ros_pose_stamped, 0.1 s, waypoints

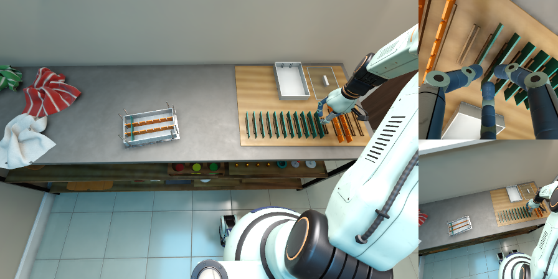R 438 -265 84, -1 1 -100, 1 100 1, 18, tips 0 -17 147, 14 9 147, -14 9 147. Base. Camera 31 209 739, 43 -1 -90, -1 -100 0
pose: {position: {x: 0.4378, y: -0.2650, z: 0.0844}, orientation: {x: -0.007, y: -1.000, z: -0.007, w: 0.003}}
gripper: {position: 0.0179}
thumb: {thumb_x: 0.0000, thumb_y: -0.0171, thumb_z: 0.1468}
index: {index_x: 0.0143, index_y: 0.0088, index_z: 0.1468}
middle: {middle_x: -0.0145, middle_y: 0.0087, middle_z: 0.1466}
base: {forward: 0.0000, left: 0.0000, turn_left: 0.000}

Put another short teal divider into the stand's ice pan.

pose: {position: {x: 0.4381, y: -0.2716, z: 0.0618}, orientation: {x: -0.003, y: -1.000, z: -0.004, w: 0.004}}
gripper: {position: 0.0175}
index: {index_x: 0.0136, index_y: 0.0083, index_z: 0.1461}
middle: {middle_x: -0.0145, middle_y: 0.0087, middle_z: 0.1459}
base: {forward: -0.0001, left: 0.0004, turn_left: 0.000}
